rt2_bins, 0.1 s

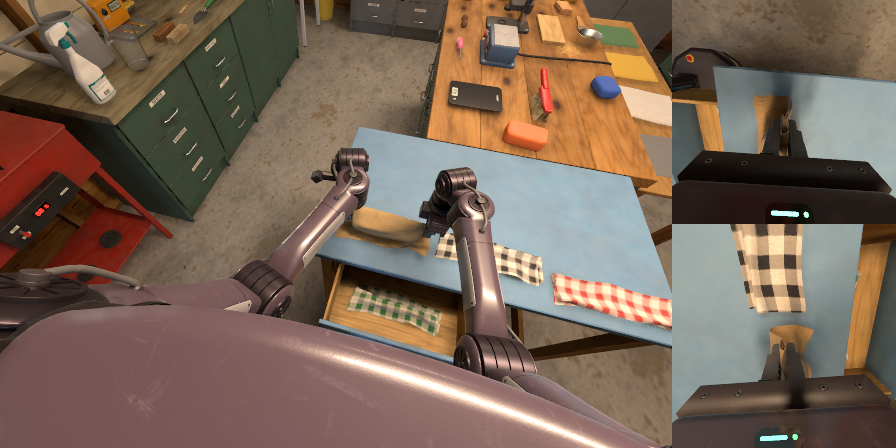R 558 -130 943, -1 0 -100, -100 1 1, 8. L 559 102 942, -1 0 -100, 100 -1 -1, 9. Base. Camera 123 18 1617, 50 14 -86, 27 -96 0

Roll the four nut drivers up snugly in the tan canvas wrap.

0 131 128 126 128 128 128 245 131 128 126 128 128 128 255 128 128 128
